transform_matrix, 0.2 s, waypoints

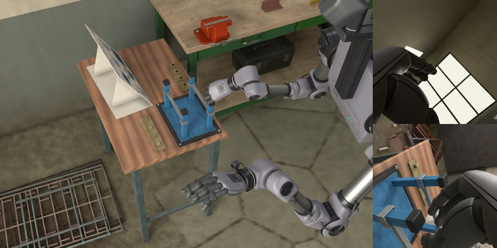R 413 -409 214, 14 -59 -79, 94 34 -9, 24, tips 15 28 124, 23 71 125, 5 62 126, -11 40 66, -27 37 59. L 626 257 530, 83 35 -43, -44 -4 -90, 96, tips 15 12 123, 26 -105 124, 5 -106 125, -16 -106 122, -40 -102 103. Base. Camera 771 846 1569, -12 -63 -76, -98 18 1
right matrix: -0.320 0.936 0.143 0.413 0.730 0.340 -0.593 -0.409 -0.604 -0.085 -0.793 0.214; gripper: 0.024; thumb: 0.015 0.028 0.124; index: 0.023 0.071 0.125; middle: 0.005 0.062 0.126; ring: -0.011 0.040 0.066; little: -0.027 0.037 0.059
left matrix: 0.328 -0.444 0.834 0.626 -0.936 -0.035 0.350 0.257 -0.126 -0.895 -0.427 0.530; gripper: 0.096; thumb: 0.015 0.012 0.123; index: 0.026 -0.105 0.124; middle: 0.005 -0.106 0.125; ring: -0.016 -0.106 0.122; little: -0.040 -0.102 0.103
base: 0.000 0.000 0.000

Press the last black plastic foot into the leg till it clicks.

right matrix: -0.303 0.947 0.109 0.413 0.830 0.319 -0.457 -0.410 -0.467 -0.048 -0.883 0.213; gripper: 0.015; thumb: 0.015 0.031 0.124; index: 0.023 0.066 0.125; middle: 0.005 0.056 0.126
left matrix: 0.328 -0.444 0.834 0.627 -0.936 -0.036 0.350 0.257 -0.125 -0.895 -0.427 0.531
